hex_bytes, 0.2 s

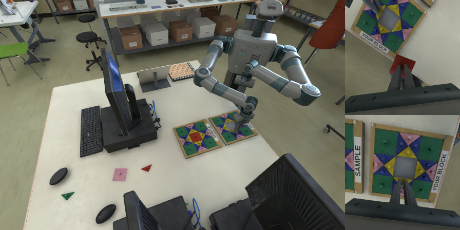R 460 921 654, 0 100 0, 94 0 33, 11. L 506 830 899, 0 100 1, -89 -1 45, 11. Base. Camera 959, 0 76 65, 100 0 0

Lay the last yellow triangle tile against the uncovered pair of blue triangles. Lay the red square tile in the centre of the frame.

8048018187FF8017F2F24800800800800800800F21800800800
